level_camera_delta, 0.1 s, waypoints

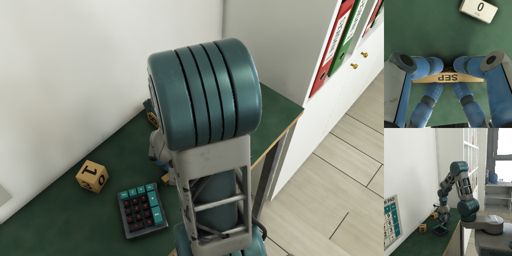R -50 743 429, 0 100 0, 99 0 -12, 25, tips 0 -22 158, 23 0 158, 0 22 159, -23 0 158. Camera 765, -2 81 59, 100 3 0

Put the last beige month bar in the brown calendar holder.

R500489500500500500482t500508495i486500493m500485492r513500493
